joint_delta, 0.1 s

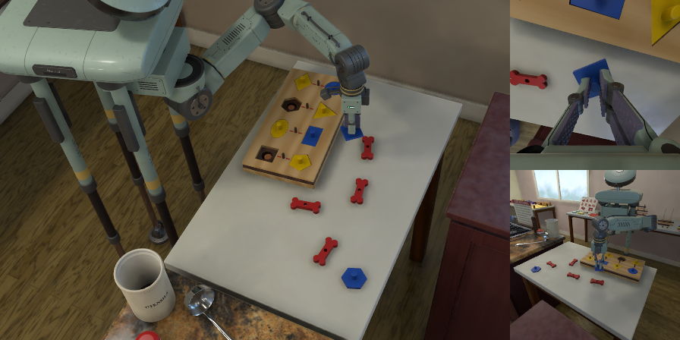R joints -56 110 80 103 -112 -94 -53, 702 12 103, 1 0 -100, -7 100 0, 13. Torso joints 618. Base. Camera 850 -1255 1501, -22 59 -78, 97 22 -10

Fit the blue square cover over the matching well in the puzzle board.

R467504454594471495509495 B500500500
